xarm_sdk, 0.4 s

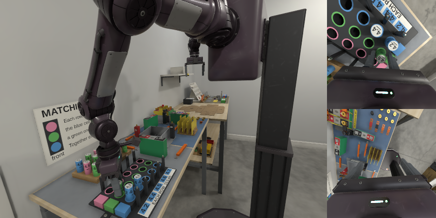R 381 -319 404, 0 0 -100, -82 -57 0, 110. L 291 471 54, -7 -7 -99, -73 68 0, 35. Base. Camera -94 710 407, 59 -78 -22, -80 -59 -5
right.set_servo_cartesian([380.9, -319.2, 403.9, 179.7, 0.1, -55.0])
right.set_gripper_position(850)
left.set_servo_cartesian([290.8, 471.4, 53.8, 179.9, -5.8, -133.0])
left.set_gripper_position(269)
base.move(0.0, 0.0, 0.0)

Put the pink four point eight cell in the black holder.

right.set_servo_cartesian([380.9, -319.0, 404.0, 179.7, 0.1, -55.0])
left.set_servo_cartesian([291.2, 471.7, 70.6, 179.8, -5.9, -133.1])
base.move(0.0, -0.1, 0.0)
